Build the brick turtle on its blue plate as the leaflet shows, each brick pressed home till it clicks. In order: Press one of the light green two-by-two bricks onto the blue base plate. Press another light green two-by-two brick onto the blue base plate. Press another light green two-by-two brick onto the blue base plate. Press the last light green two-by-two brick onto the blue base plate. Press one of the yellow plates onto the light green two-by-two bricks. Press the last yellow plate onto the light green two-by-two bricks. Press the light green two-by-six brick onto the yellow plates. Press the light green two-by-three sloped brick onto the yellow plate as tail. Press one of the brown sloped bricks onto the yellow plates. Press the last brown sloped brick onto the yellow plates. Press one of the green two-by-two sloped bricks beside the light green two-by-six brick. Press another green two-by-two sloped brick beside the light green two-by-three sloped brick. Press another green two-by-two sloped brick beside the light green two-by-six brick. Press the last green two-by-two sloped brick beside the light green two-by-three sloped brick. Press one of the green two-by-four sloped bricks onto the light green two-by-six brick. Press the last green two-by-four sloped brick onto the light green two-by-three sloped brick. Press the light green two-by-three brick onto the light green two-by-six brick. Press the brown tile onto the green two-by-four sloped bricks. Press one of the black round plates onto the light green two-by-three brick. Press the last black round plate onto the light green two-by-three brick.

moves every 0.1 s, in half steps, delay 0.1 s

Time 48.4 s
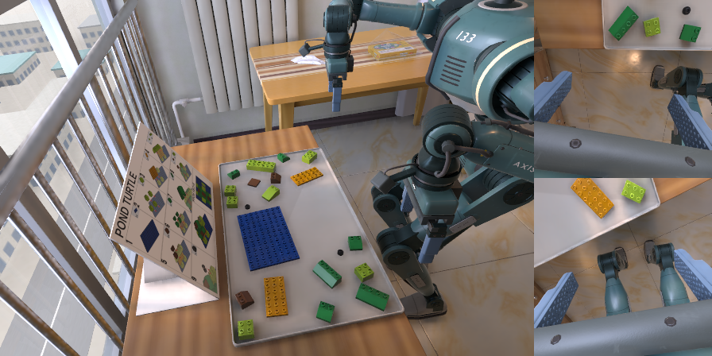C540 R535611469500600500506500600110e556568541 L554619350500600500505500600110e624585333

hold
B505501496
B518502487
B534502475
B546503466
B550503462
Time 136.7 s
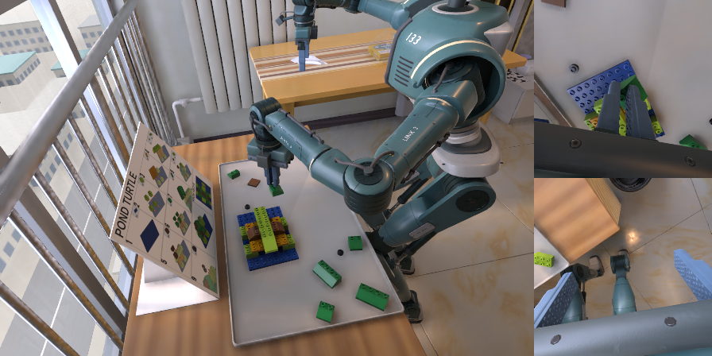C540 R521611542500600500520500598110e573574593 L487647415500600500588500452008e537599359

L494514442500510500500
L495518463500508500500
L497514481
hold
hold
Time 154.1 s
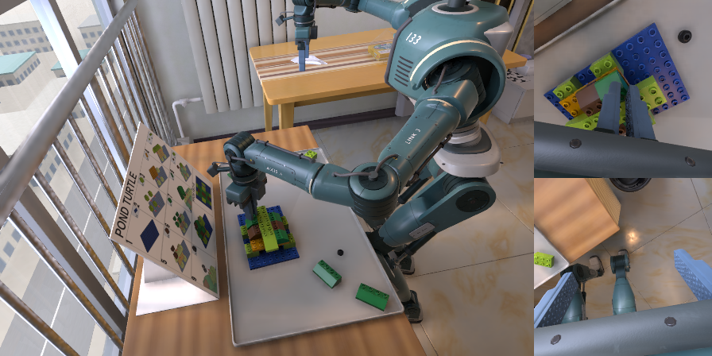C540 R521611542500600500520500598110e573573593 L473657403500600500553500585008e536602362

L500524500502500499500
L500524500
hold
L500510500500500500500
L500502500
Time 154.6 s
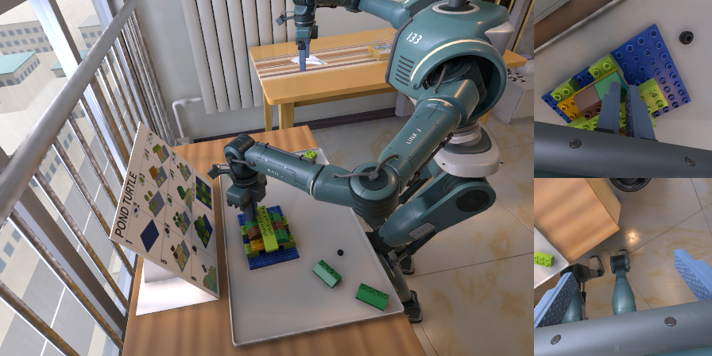C540 R521611542499600500520500598110e573573593 L472658403500600500553500585008e536602362

hold
L500500500
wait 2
L500500500500500500510
L500500500500500500506
hold
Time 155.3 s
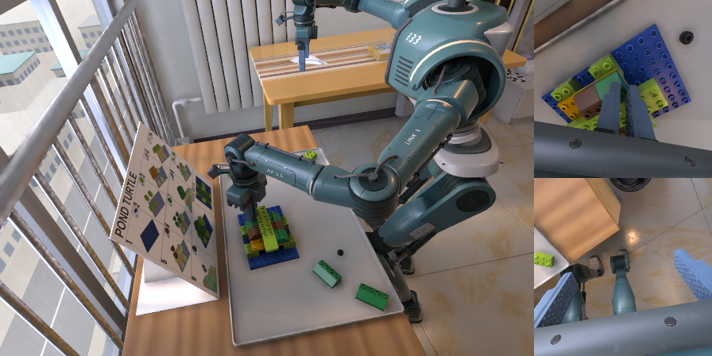C540 R521611542499600500520500598110e573573593 L472658403500600500553500585014e536602362

hold
L498492504500498500500
L498478511500496500500
L491470530500492500500
L481474555500488500500
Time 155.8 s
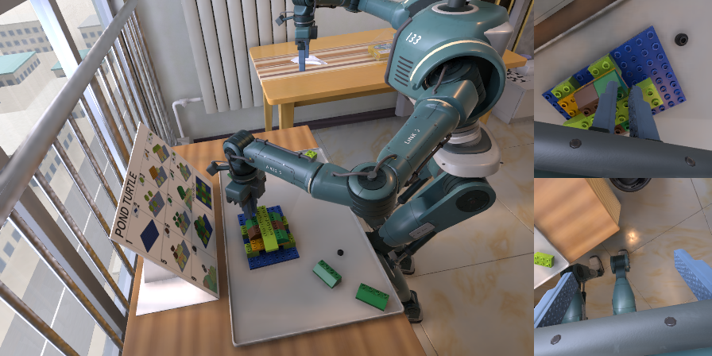C540 R521611542499600500520500598110e573573593 L471653407500600501549500587014e534602363

L472482578500486500500
L469488592500484500500e450500570
L468494599500484500500
L467498600498484501500
L466504598498484501500
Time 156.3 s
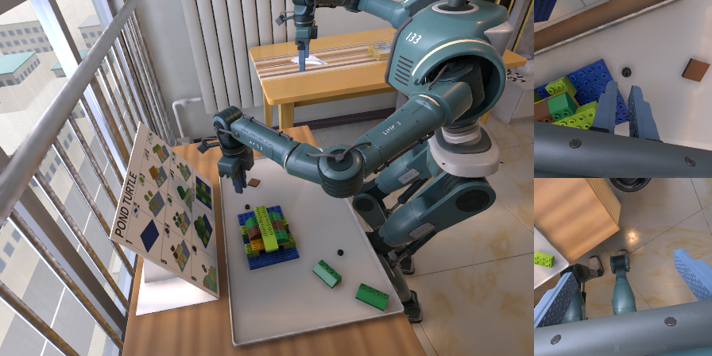C540 R521611542500600500520500598110e573573593 L463651430500600500537500593014e522603383

L464508599500484500500
L467512597500486500500
L469518596500486500500
L470524586501484502500
L476532570501484502500
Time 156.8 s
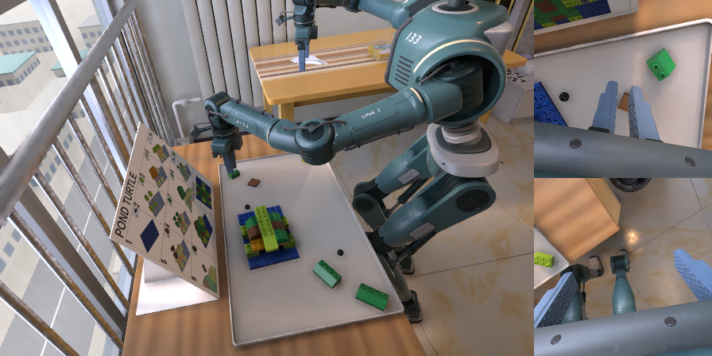C540 R521611542500600500520500598110e573573593 L455655455501600500523500597014e515602411

L482532550501486502500
L490530528501490502500
L495522510501494502500
L498512501500496500500
L498502501
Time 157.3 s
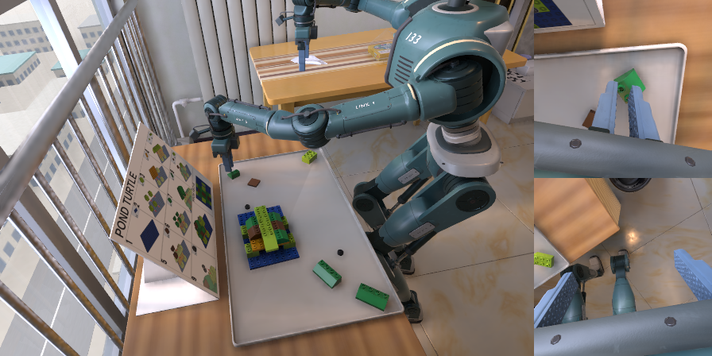C540 R521611542500600500520500598110e573573593 L452662462500600500515500599014e515602422

hold
hold
hold
L501508497500500500507
L501516497
L501518497
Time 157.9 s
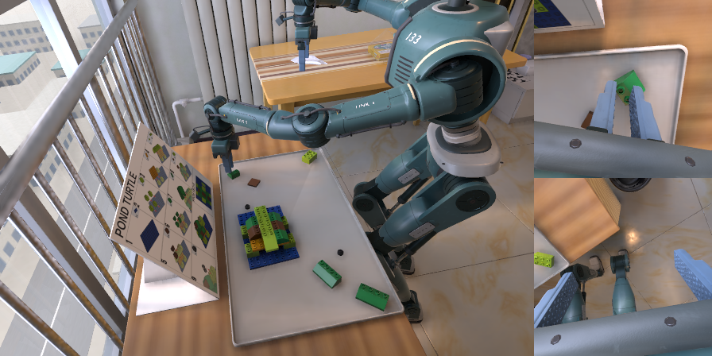C540 R521611542500600500520500598110e573573593 L452663462500600500515500599021e515603422

L500516500
L500514500
L500510500
hold
hold
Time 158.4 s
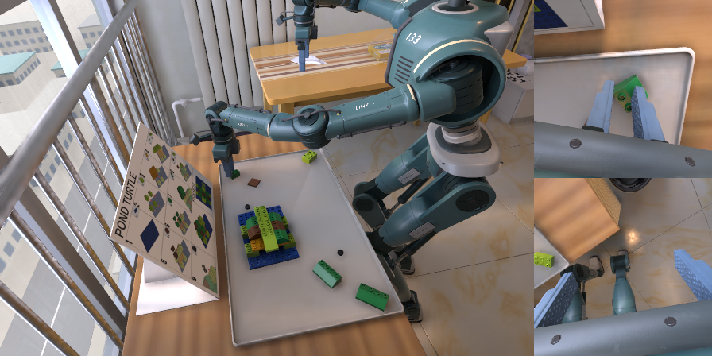C540 R521611542499600500520500598110e573573593 L452666462500600500515500599021e516604423

L500502500500500500479
hold
hold
hold
hold
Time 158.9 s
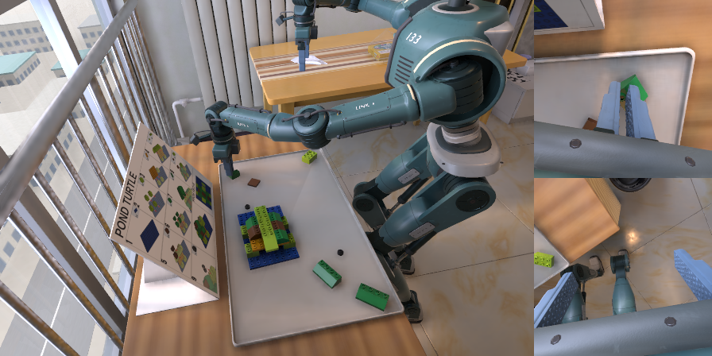C540 R521611542499600500520500598110e573573593 L452666462500600500515500599008e516604423

hold
L500492500
L502474499500498500500
L505454485500488500500
L511442462500474500500e493488433
L519442438500466500500e496492410
L525452417499464498500e507500400
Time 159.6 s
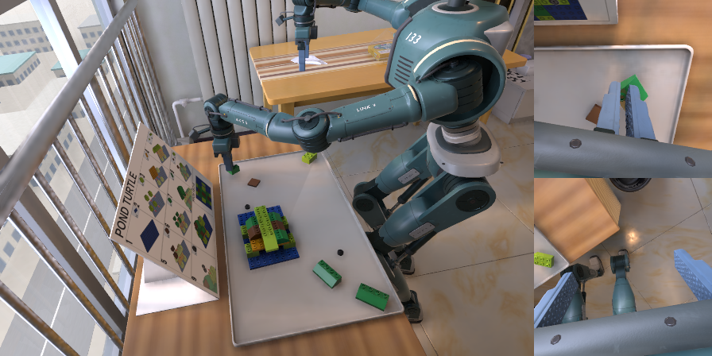C540 R521611542500600500520500598110e573573593 L454656457500600500502500600008e515602410

L529464405501464497500e517506397
L530474400501464497500e525506398
L531480397500464500500e530504402
L531484397500464500500e536502408
L531490397499464498500e540500415
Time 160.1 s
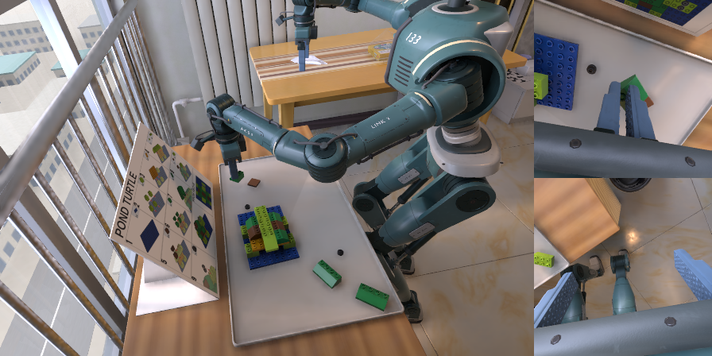C540 R521611542500600500520500598110e573573593 L462648431500600500469500595008e522603383

L531492397499464498500
L532494398499464498500
L531498397500464500500
L529502398500464500500
L529506398500464500500
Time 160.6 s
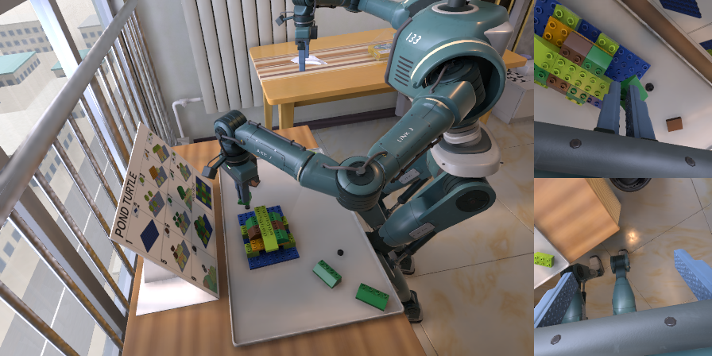C540 R521611542500600500520500598110e573573593 L471646401500600500436500577008e535602362

L529510408500466500500
L525512420499466498500
L518514439499468498500
L510518460500474500500
L506516480500484500500
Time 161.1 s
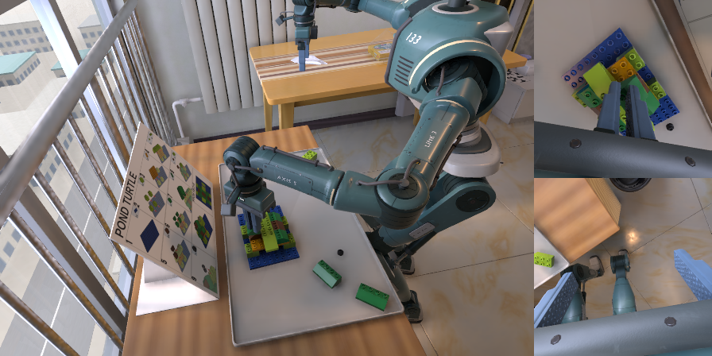C540 R521611542500600500520500598110e573573593 L477649382501600500418501557008e546599352

hold
L501500497
hold
hold
hold
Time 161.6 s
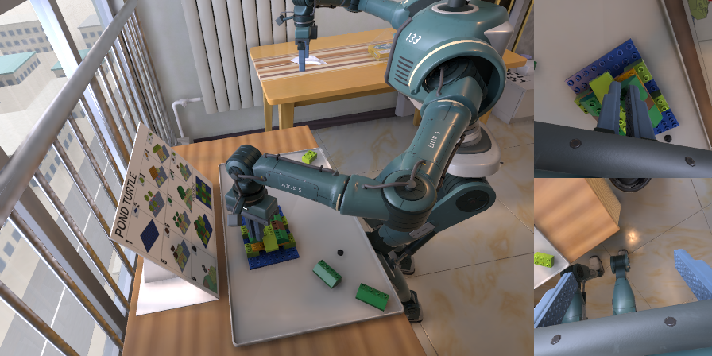C540 R521611542500600500520500598110e573573593 L477651380500600500415500553008e547599352

L499504503
L500508504
L501514502
L501516502
L501522502
L502524503
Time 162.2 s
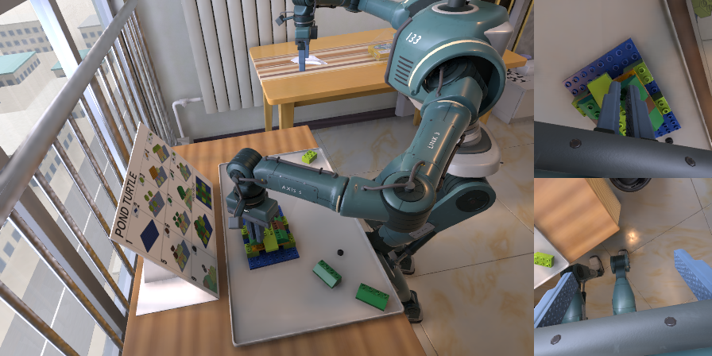C540 R521611542500600500520500598110e573573593 L477655381501600500415501553008e547601352

L502520503
L501514502
L500518500
L500524500497500499500
L502524499e498500501
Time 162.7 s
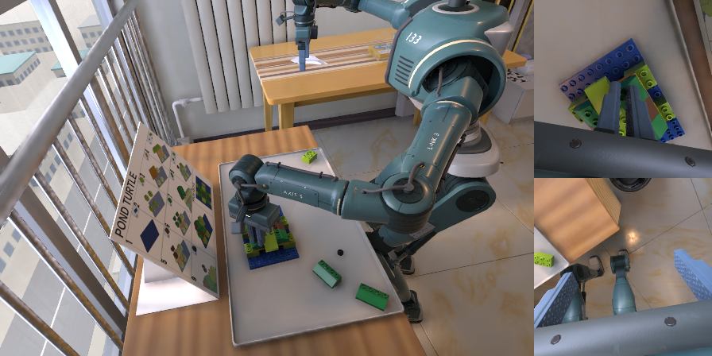C540 R521611543499600500520500598110e573573593 L478658381500600499415501553008e547602353

hold
L500510500502500499500
L500502500
hold
L500500500
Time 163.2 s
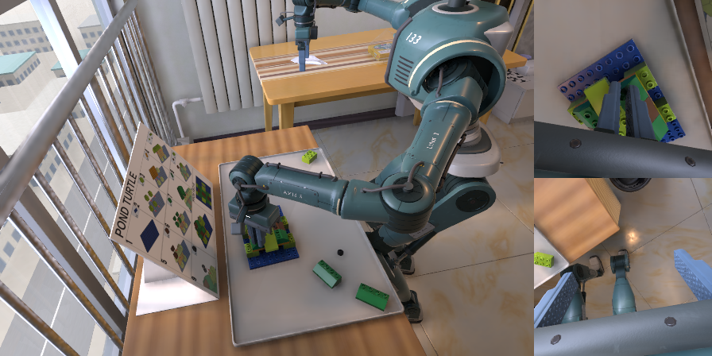C540 R521611542500600500520500598110e573573593 L477658381500600500415500553008e547601352

hold
hold
L500500500500500500529
hold
hold
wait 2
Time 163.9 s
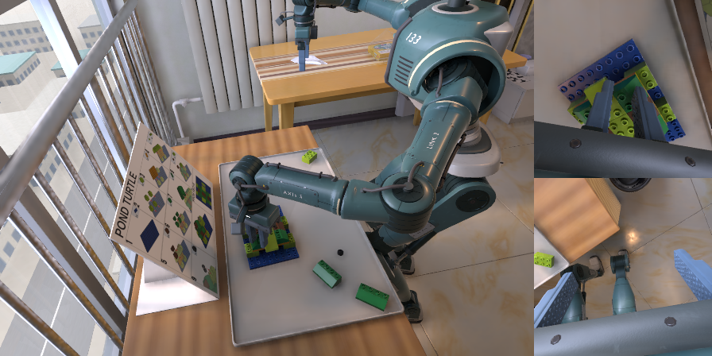C540 R521611542499600500520500598110e573573593 L478658381500600500415500553031e547601352

hold
L503492498500502500500
L513476494500504500500
L534470486500510500500
L560476475500516500500
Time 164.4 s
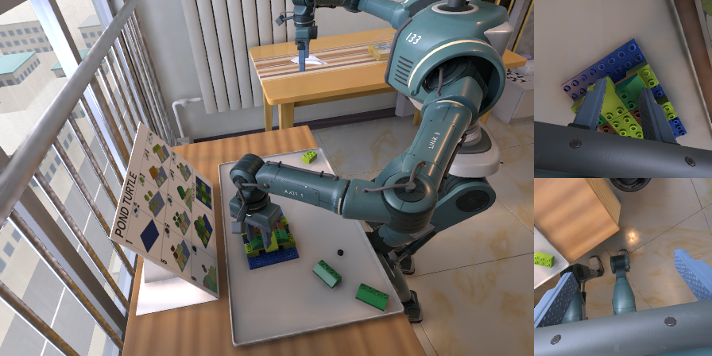C540 R521611542500600500520500598110e573573593 L481654380500600500417500556037e550598350

L583486466500518500500
L596494460502520499500
L602504458502520499500
L602512458502520499500
L592520462502518499500
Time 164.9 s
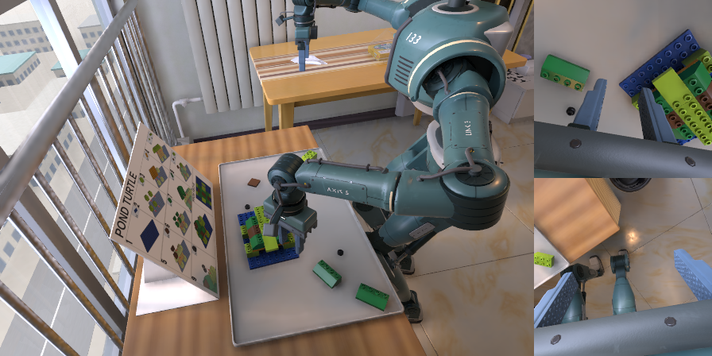C540 R521611542500600500520500598110e573573593 L505653370499600500429500570037e571579338

L577530467502518499500
L554534477499518498500
L530534488499514498500
L511524495500508500500
L503512498
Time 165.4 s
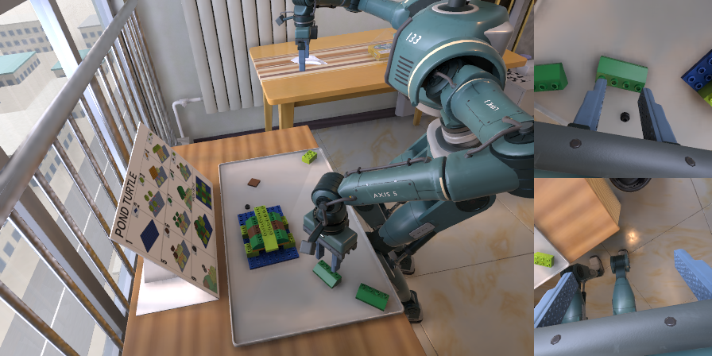C540 R521611542500600500520500598110e573573593 L518661365500600500439500579037e578569338

hold
hold
hold
L497506499502500499524
L497514499
L497520499
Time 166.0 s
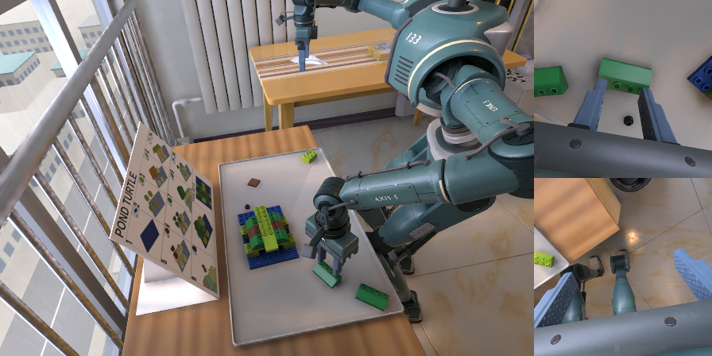C540 R521611542499600500520500598110e573573593 L518662364500600500439500579043e577570338

L500518500
L500514500
L500508500
L500504500
hold
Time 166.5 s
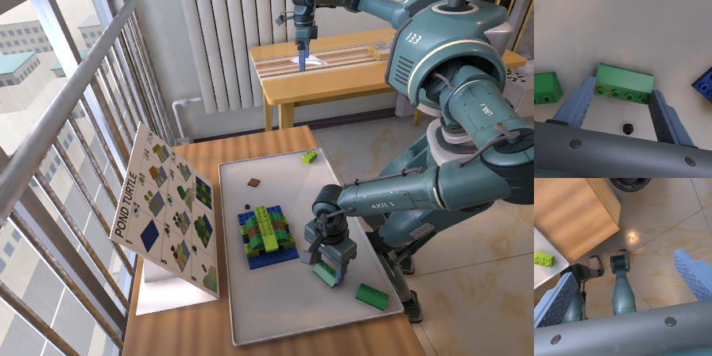C540 R521611542499600500520500598110e573573593 L518666364500600500439500579061e576572338

hold
L500502500500500500460
L500502500500500500460
L500502500500500500460
L500502500500500500490
L500494500500508500490
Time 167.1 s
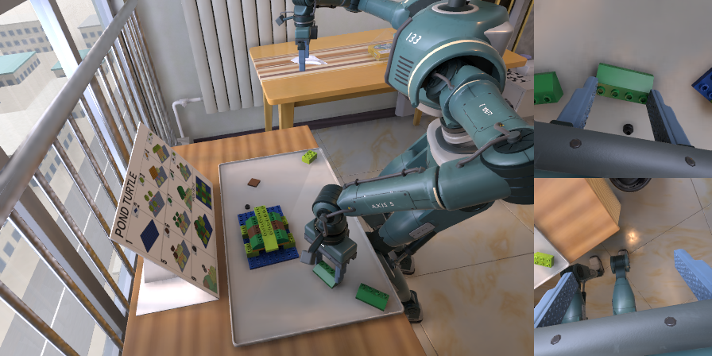C540 R521611542500600500520500598110e573573593 L518666364500600500439500579056e576572338

L498482501500522500490
L493466504500538500500
L489454509500554500500
L479448519500564500500
L466448532500568500500
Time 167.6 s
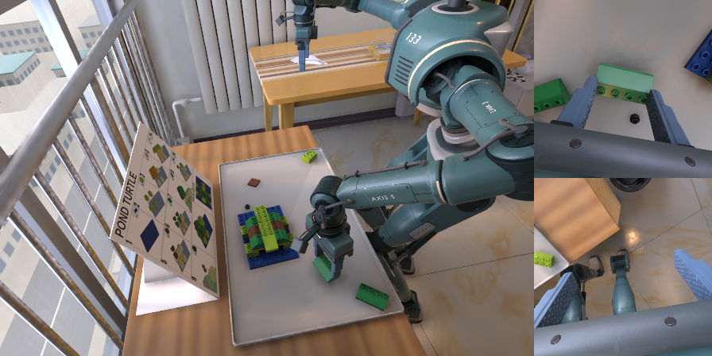C540 R521611542500600500520500598110e573573593 L515657366500600500474500596056e577570338

L453454542500568500500
L445462547500566500500
L443472551500566500500
L439478553500568500500
L438484554500568500500e432564527
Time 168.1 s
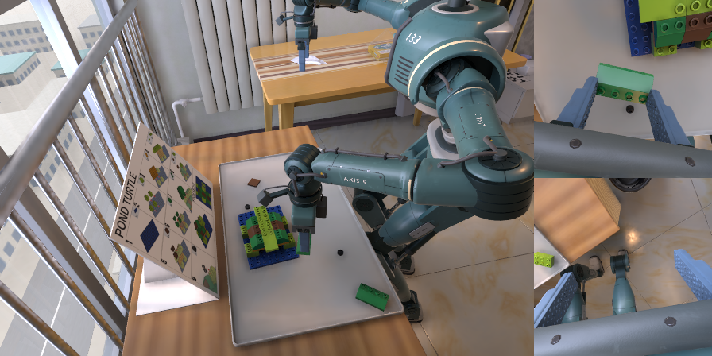C540 R521611542499600500520500598110e573573593 L501647379500600500535500594056e565586340

L438492554500566500500e430556535
L439496553499566503500e433550541
L444504550498568501500
L450508544498568501500
L459512536500566500500
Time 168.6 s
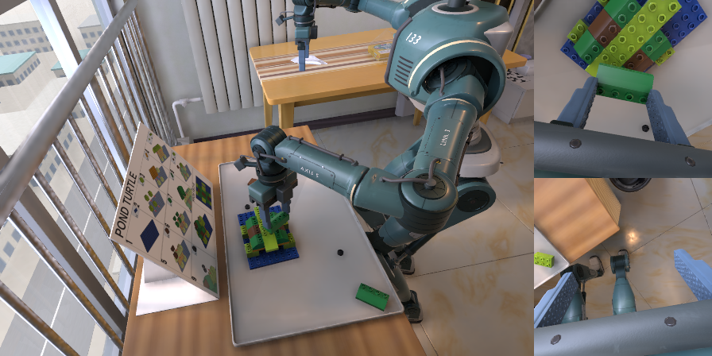C540 R521611542500600500520500598110e573573593 L485647393500600499583500555056e548599351

L473514525500560500500
L484516515500546500500
L491514508501530502500
hold
hold
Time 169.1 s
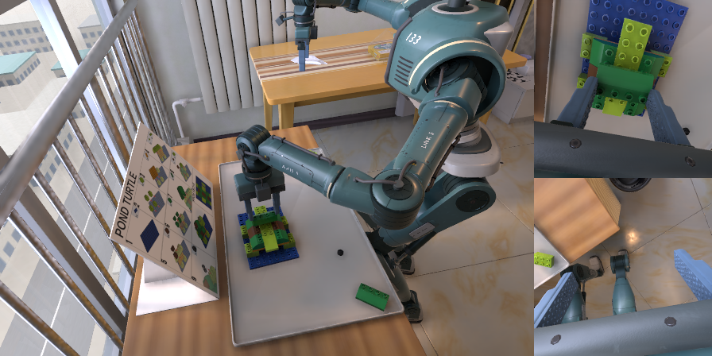C540 R521611542500600500520500598110e573573593 L481650397500600499598500522056e543601355

hold
hold
L500506500497500499500
L500512500497498499500
L501514502
L500514500
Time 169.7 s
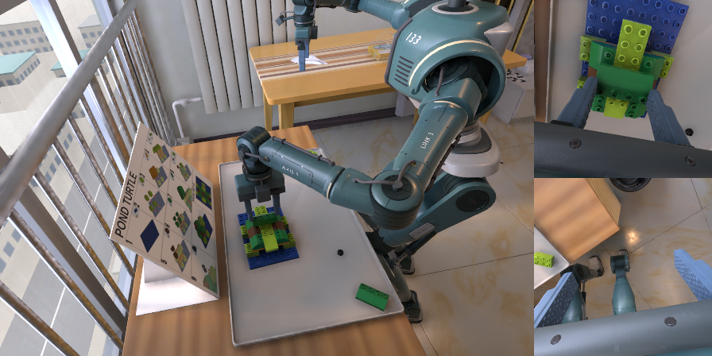C540 R521611542500600500520500598110e573573593 L481651397500600498597500523056e543602355

L500524500
L500534500499500498500
L500538500
L500530500499500498500
L500516500
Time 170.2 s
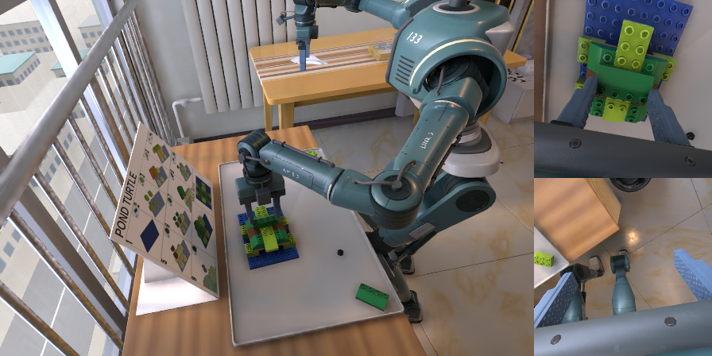C540 R521611543499600500520501598110e573573593 L481653397500600498597500523056e543603356

L500504500
L500500500
hold
hold
hold
L500500500502500499510
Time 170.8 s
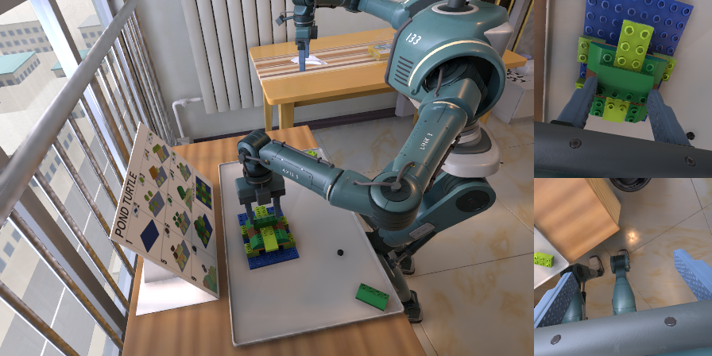C540 R521611542500600500520500598110e573573593 L481653397500600498597500523056e543603356

L500500500500500500507
L500500500500500500500
hold
L502498499
L506486494500504500500
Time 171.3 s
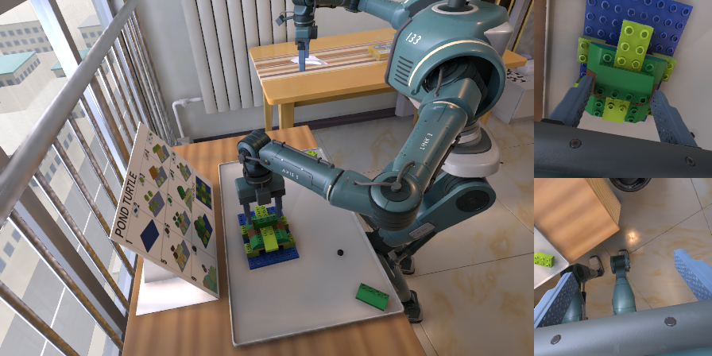C540 R521611542500600500520500598110e573573593 L481653397500600498597500523063e543603355

L517472486500510500500
L537470469500518500500
L559478450502524499500
L574486438502526499500
L581492434500528500500
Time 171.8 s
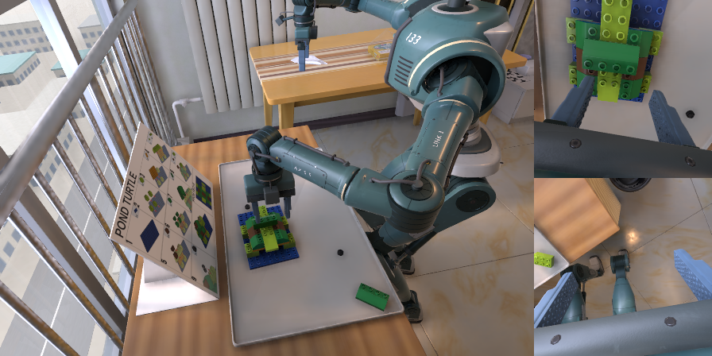C540 R521611542500600500520500598110e573573593 L493647387500600499600500506063e556594345

L584498431500528500500
L584502431501526497500
L584504431501526497500
L584508431502528499500e586406493
L584512431502526499500
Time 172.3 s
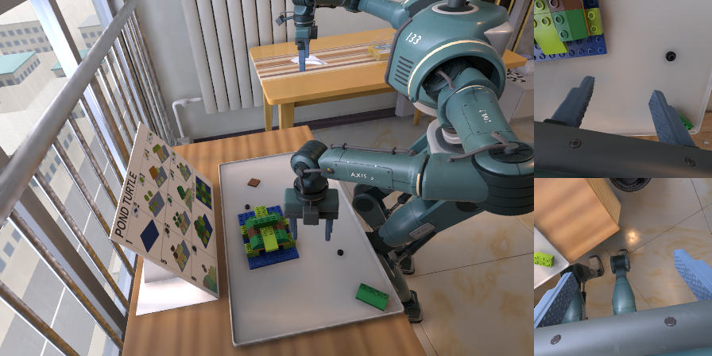C540 R521611542500600500520500598110e573573593 L515648369500600499598500480063e580569338

L582516431502526499500
L580524432502528499500
L576530437502528499500
L564538447500526500500
L548542460500526500500
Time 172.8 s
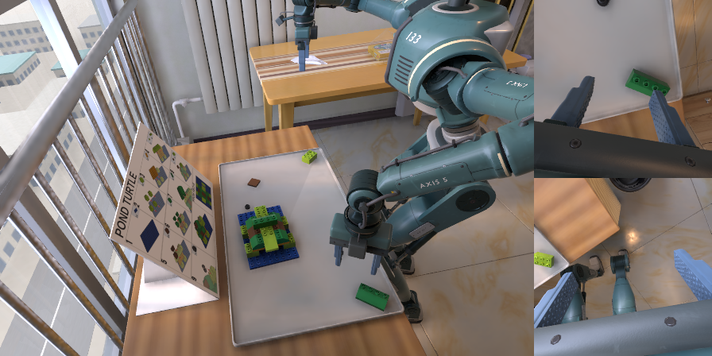C540 R521611542500600500520500598110e573573593 L536655352500600500590500457063e595554341

L529538474500522500500
L514532489500516500500
L503518498500508500500
hold
hold
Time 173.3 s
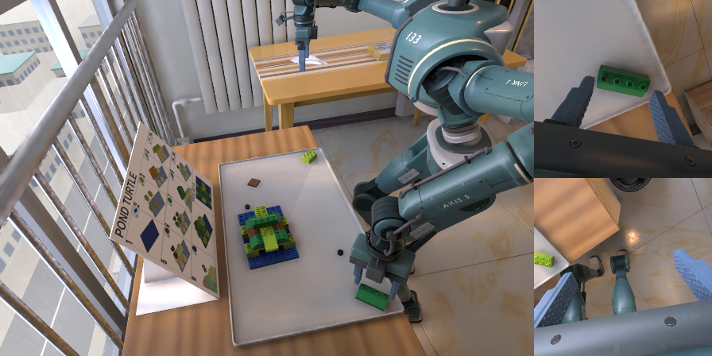C540 R521611542500600500520500598110e573573593 L540662348499600500584500446063e594555341

L500500500
hold
L500504500500500500497
L501512502
L501518502
L500518500
L500516500
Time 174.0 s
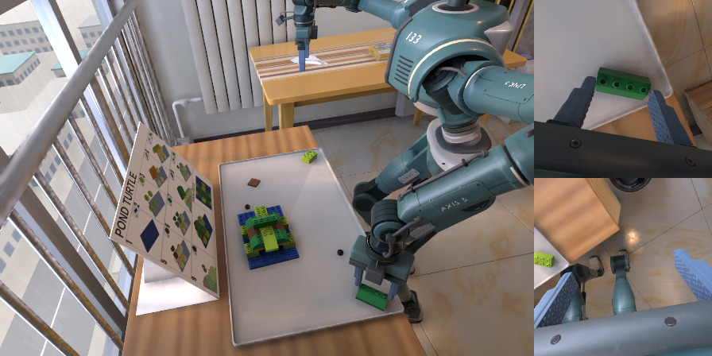C540 R521611542500600500520500598110e573573593 L540664349499600500584501446060e593556340

L502512499
L500506500
L500502500
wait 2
L500502500500500500460
L500502500500500500460
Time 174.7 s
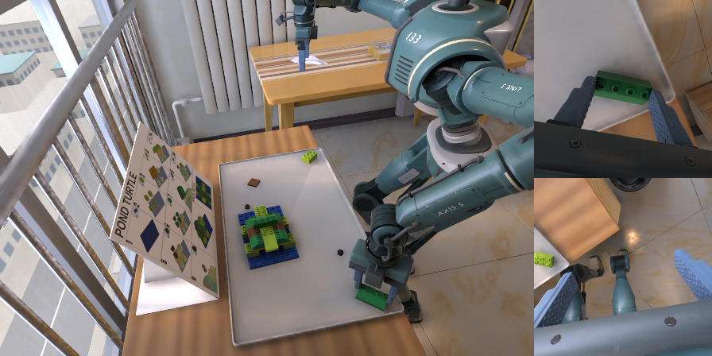C540 R521611542500600500520500598110e573573593 L540666349500600500584500446057e592557340

L500502500500500500460
L500502500500500500490
L498492501500500500490
L498472501500498500490
L490450506500490500500
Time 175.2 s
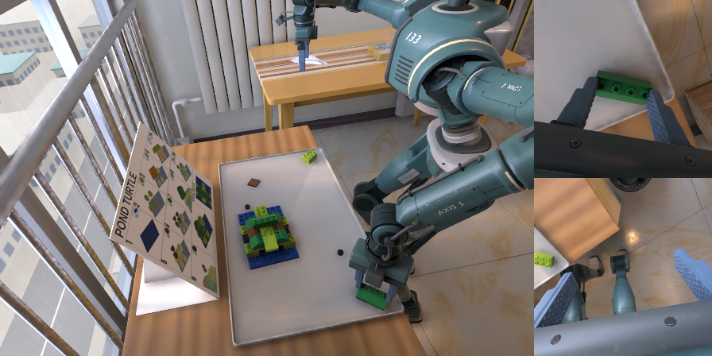C540 R521611542500600500520500598110e573573593 L540664349500600500584500446056e593555340

L478434517500482500500
L458432532500476500500
L438438544500472500500
L426450555500472500500
L419462559500472500500e447556484
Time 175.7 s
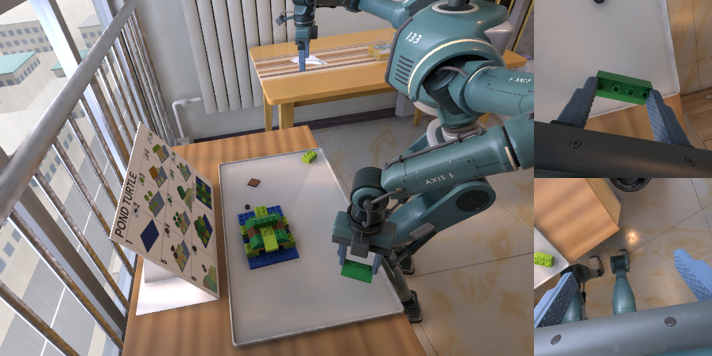C540 R521611542500600500520500598110e573573593 L527647358499600499594500466056e591556340

L416472561500472500500
L414478562500472500500
L412486563500474500500
L411492565501474502500
L411496565501472502500
